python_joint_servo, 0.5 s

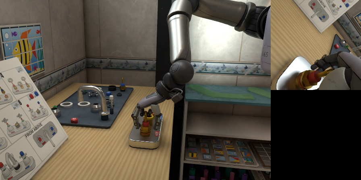R joints 109 10 43 104 60 61 -51, 497 -10 58, 0 1 -100, 93 -36 0, 42, tips 13 12 105, 20 67 106, 5 66 105, -8 34 55. Torso joints 826. Base. Camera 622 707 396, -12 -95 -29, -99 12 1
arm.servo_j([1.899, 0.181, 0.749, 1.822, 1.039, 1.066, -0.895])
arm.gripper.move(0.042)
arm.move_thumb(0.013, 0.012, 0.105)
arm.move_index(0.020, 0.067, 0.106)
arm.move_middle(0.005, 0.066, 0.105)
arm.move_ring(-0.008, 0.034, 0.055)
torso.move(0.826)
base.move(0.000, 0.000, 0.000)

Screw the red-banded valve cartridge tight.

arm.servo_j([1.987, 0.329, 0.589, 1.874, 0.645, 0.479, -1.338])
arm.gripper.move(0.034)
arm.move_thumb(0.013, 0.016, 0.105)
arm.move_index(0.020, 0.063, 0.106)
arm.move_middle(0.005, 0.063, 0.105)
